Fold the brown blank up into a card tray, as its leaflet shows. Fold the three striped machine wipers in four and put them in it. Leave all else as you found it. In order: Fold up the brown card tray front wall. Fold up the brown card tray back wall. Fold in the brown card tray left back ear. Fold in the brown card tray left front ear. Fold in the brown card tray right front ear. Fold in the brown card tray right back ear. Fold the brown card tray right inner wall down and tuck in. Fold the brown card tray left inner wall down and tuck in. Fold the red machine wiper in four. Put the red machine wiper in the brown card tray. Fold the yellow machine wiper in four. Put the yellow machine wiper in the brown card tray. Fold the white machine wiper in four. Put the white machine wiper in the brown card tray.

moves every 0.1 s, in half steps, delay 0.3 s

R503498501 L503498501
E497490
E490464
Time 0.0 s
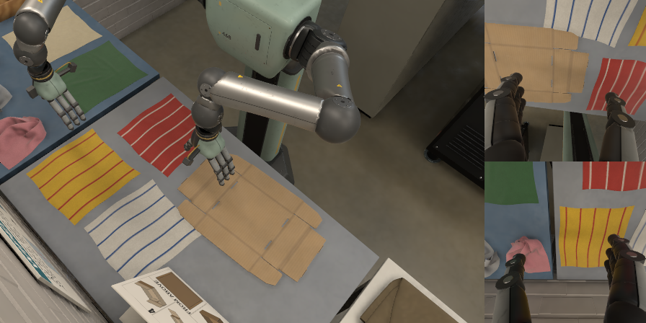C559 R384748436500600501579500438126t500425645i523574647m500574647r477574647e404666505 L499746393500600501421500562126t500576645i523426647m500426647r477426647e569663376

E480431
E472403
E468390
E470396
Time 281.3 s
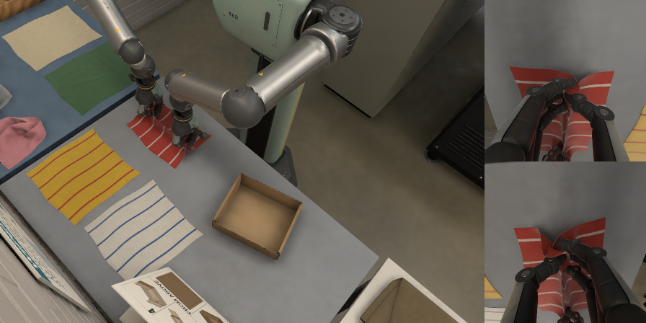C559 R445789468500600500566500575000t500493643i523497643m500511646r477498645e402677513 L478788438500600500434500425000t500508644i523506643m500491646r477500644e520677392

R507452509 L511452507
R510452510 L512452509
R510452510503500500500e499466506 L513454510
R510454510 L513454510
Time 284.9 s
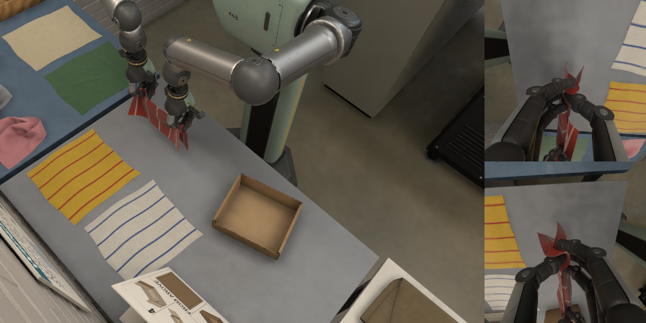C559 R441759464500600501566499575000t500493642i523496643m500511647r477498645e402660518 L475759435500600500434500425000t500508644i523506643m500491647r477500644e525654391

R466500460 L466500460
R464500457 L464500457r500504499
R461500454 L461502454
R460506450 L459506451500500500500e481502518
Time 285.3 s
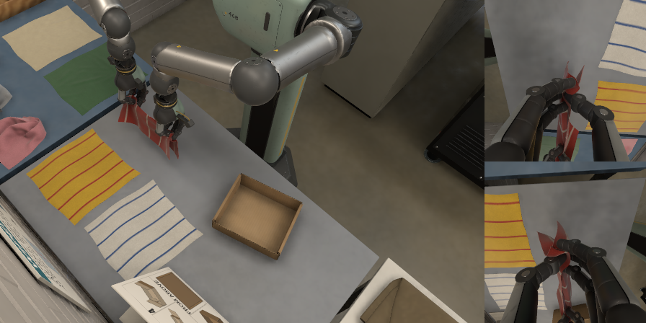C559 R434759456500600501566500575000t500493642i523496643m500511647r477497645e403659515 L468759426500600500434500425000t500508644i523506643m500490647r477500644e524654391

R458512449 L459512448i500501500e476506521
R467518462498500501500 L468516459r500504498e480514516
R483522478497500502500 L484524480497498502500m500510496e486522508
R504532502494500505500 L506534501494498505500e494524499
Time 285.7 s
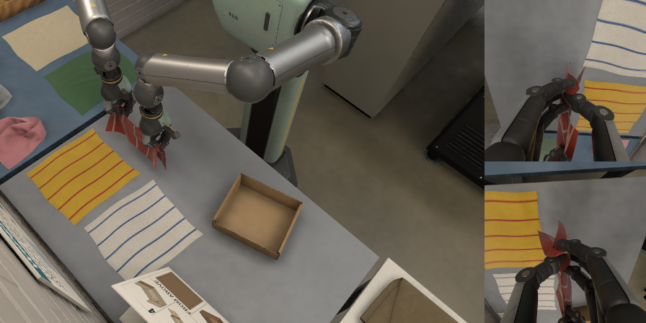C559 R425760445500600501566500575000t500493642i523496643m500511647r477497645e404660509 L458760416500600500433500425000t500508644i523506643m500490647r477501645e522655393

R520544522491500507500 L523544520491500507500e501528492
R530548535487500510500 L533548532489500511500e504528489
R534544537486500511500 L533544535487500513500
R535540538487502513500 L536540536487500513500
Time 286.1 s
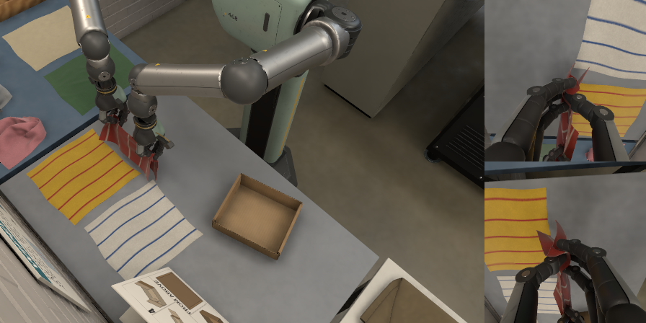C559 R422767442498600498566503575000t500493642i523496643m500511647r477497645e404662506 L456767413499600498434497425000t500508644i523507643m500490647r477501644e519658395

R535536538486502514500e496522514 L536536536486500514500
R535532538484500512500i500499500 L537534537484500512500
R535530538484500512500 L537532537484500512500
R534530540484500515500 L536530536486500514500
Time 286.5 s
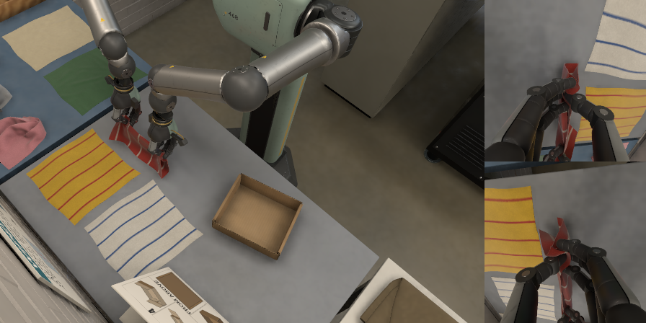C559 R429777449489599489565515574000t500493642i523496643m500511647r477497645e402668511 L462776420490599488435484426000t500508644i523507643m500490647r477501644e520663393

R533528538484500515500e500544516 L532526534484500515500
R532524534484500512500e499554528 L532524531483500514500
R530522532484502512500 L532522531484500512500e475538530
R528518532486502511500 L528518529489500511500e486548518
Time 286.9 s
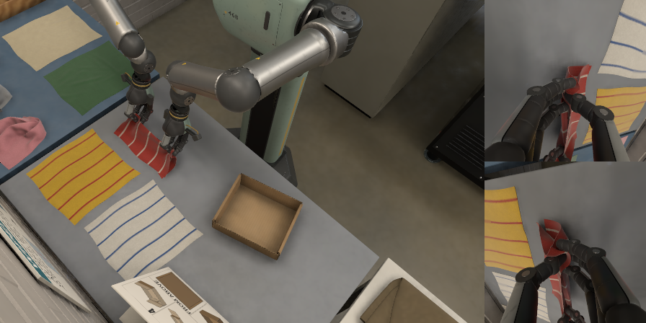C559 R435783457480595477562531572000t500493642i523496643m500511647r477497645e402674514 L469783428480595477437470429000t500508644i523507643m500491647r477501644e517668396

R528516529489500509500e505540526 L529518528492500509500e489544521
R527514527493500508500e503546533 L527516525492500506500
R524512524493500508500 L524512524492500506500
R522510521492500506500 L522512521492500506500
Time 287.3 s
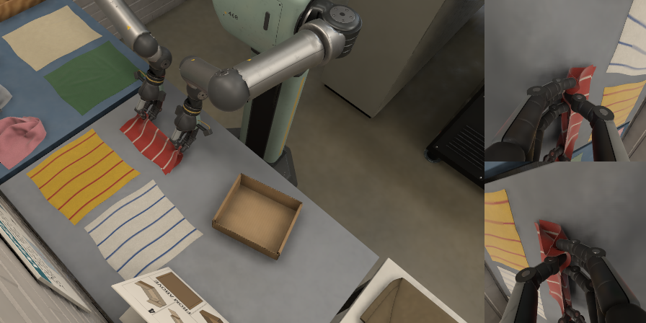C559 R441788463472590468560543568000t500493642i523496643m500511647r477497645e402684518 L474788434472590468440457432000t500508644i523507643m500491647r477501644e512676401

R516506518494500505500 L518510516494500505500
R511500511 L510504510
Lt500487493
hold
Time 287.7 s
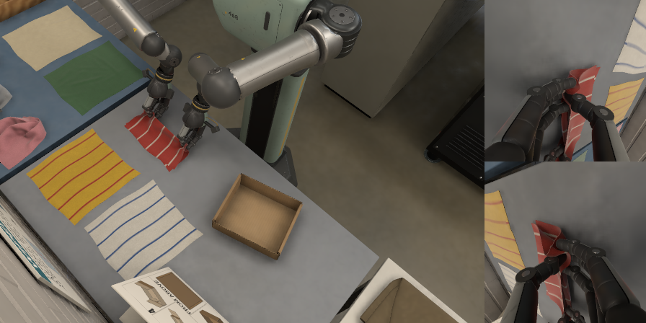C559 R445791468468587463557549566000t500493642i523496643m500511647r477497645e403691523 L479791439468587463442451435000t500508644i523507643m500491647r477501644e507681408

hold
hold
hold
hold
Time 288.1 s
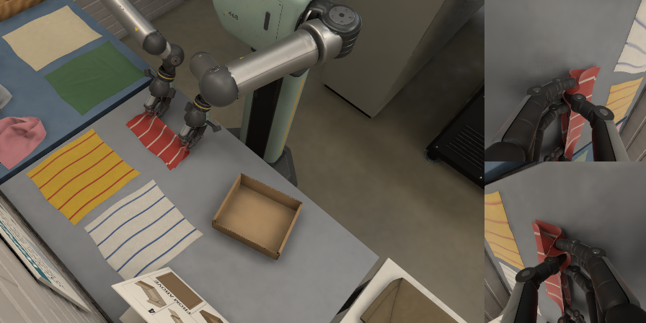C559 R446791469467587463557550566000t500493642i523496643m500511647r477497645e403692525 L479791440467587463442450435000t500508644i523507643m500491647r477501644e506683410

R503498500t500508496i500501500m500492497r500497498e499502508 L504498499t500489494i500499500m500509497r500501499
R504498502t500496500i500513503m500502499r500510502e501506514 L506498501t500501498i500486503m500498499r500490502
R505498503498502501500t500480502i500526503m500516500r500527502e501508517 L507496502t500519501i500472504m500484500r500474503
R504496502t500472503i500530503m500522500r500532502e502508516 L505496503t500527501i500468503m500478500r500470502
R506494501i500522501 L504496505t500526502m500479501
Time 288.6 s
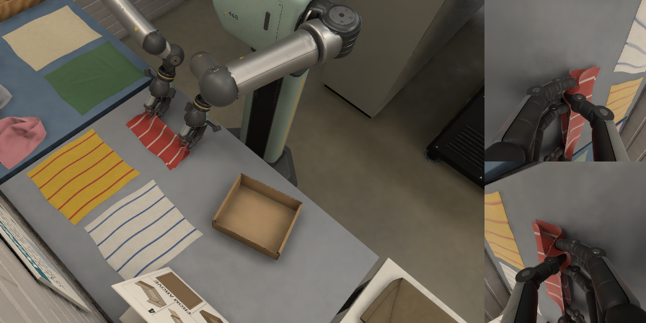C559 R446791469467587463557550565000t500493642i523496643m500511647r477497645e403692526 L479791440467587463442450435000t500507644i523506643m500490647r477501644e506683410

R506496501i500517500r500516500 L502498503500498500500t500516500i500482500r500485499
L504498502
Ri500506500 Lt500503500r500496500
hold
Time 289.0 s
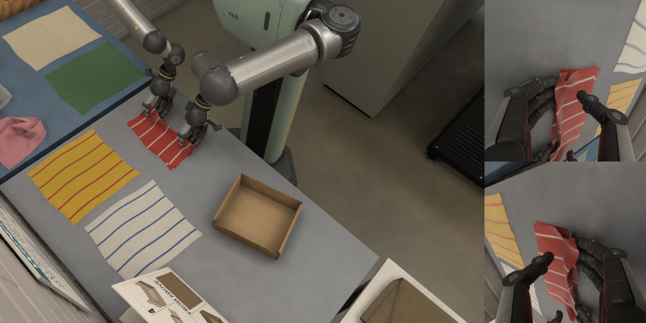C559 R446791470467586462557550565043t500470645i523525647m500530647r477527647e403694529 L480791440467587463442450435042t500530645i523475647m500470647r477472647e506682410

hold
hold
R514490514 L513492513
R525486526 L524486524
R526486523e508526529 L523486525
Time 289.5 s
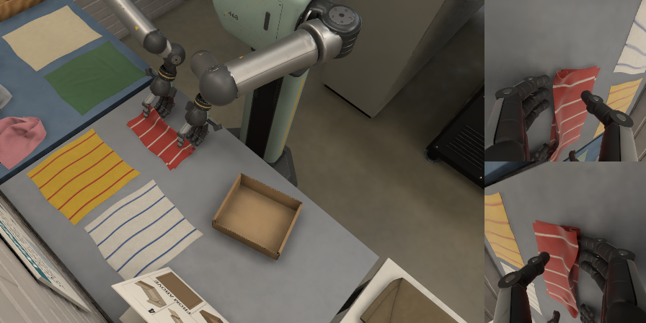C559 R446791469467586462557550565050t500466645i523532646m500533647r477533647e403694529 L480791440468587462443450435050t500535645i523467647m500467647r477467647e506683411

R518488514500500497500e515536542 L515488516
R512490509e518540552 L510490510
R515488503e524550565 L508490507e495488507
R511488507e535550580 L509488508e495482509
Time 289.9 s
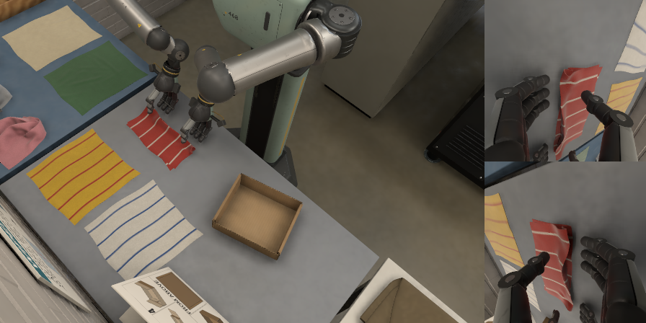C559 R450789473467586462557550565050t500465645i523533647m500533647r477533647e404696532 L483789443468587463443450435051t500535645i523467647m500467647r477467647e504683414

R505488509e539542579 L509486508503500498500e497474502
R501490504500500500500e540536573 L508482507508500494500e503466488
R500494500e532522551 L507478502509500493500e511466476
Re515508522 L506476501509500493500
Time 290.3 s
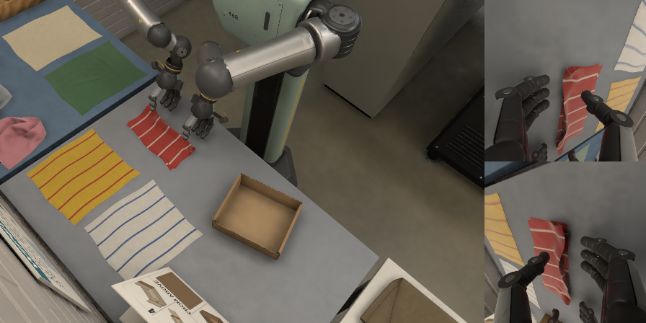C559 R452787475468587463558549565050t500465645i523533647m500533647r477533647e409706546 L485787446468587463443451435051t500535645i523467647m500467647r477467647e503681416

L504484502508500494500
L503492500
hold
L501498502
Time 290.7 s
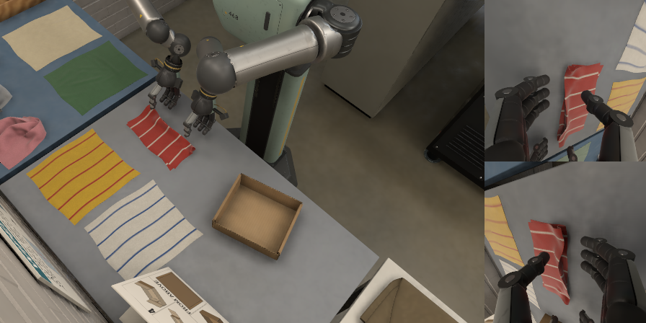C559 R452786476468588463558548565050t500465645i523533647m500533647r477533647e415712557 L486783447472590468440457432051t500535645i523467647m500467647r477467647e505674412

hold
hold
R502498499t500498500i500502500m500502500r500502500 L500490497505500496500t500502500i500497500m500498500r500498500
Rt500494500i500506500m500506500r500506500 L498482494509500493500t500506500i500494500m500494500r500494500
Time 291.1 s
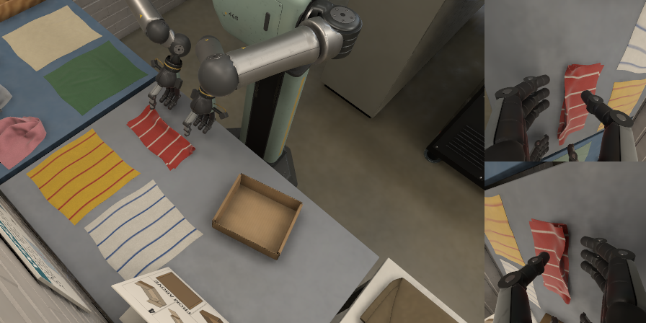C559 R452786476468587463558549565050t500465645i523533647m500533647r477533647e415712557 L486782447473591469440459431051t500535645i523467647m500467647r477467647e505673410

R503498500501500502500t500491500i500509500m500509500r500509500 L499486496508500494500t500509500i500491500m500491500r500491500
R503498500t500489500i500511500m500511500r500511500 Lt500511500i500489500m500489500r500489500
Rt500488500i500512500m500511500r500512500e502498499 Lt500512500i500488500m500488500r500488500
Rt500487500i500512500m500512500r500512500 Lt500513500i500488500m500488500r500488500
